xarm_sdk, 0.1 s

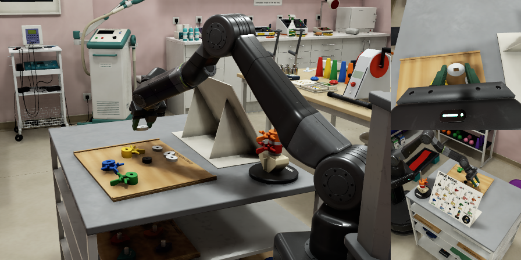R 717 451 97, 59 23 -77, 37 -93 0, 43. Base. Camera -787 415 528, 95 -9 -29, -10 -100 0
arm.set_servo_cartesian([717.4, 450.8, 96.7, 179.8, -39.6, 21.6])
arm.set_gripper_position(336)
base.move(0.0, 0.0, 0.0)

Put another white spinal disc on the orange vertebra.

arm.set_servo_cartesian([694.3, 419.9, 134.2, 179.7, -38.7, 29.0])
arm.set_gripper_position(262)
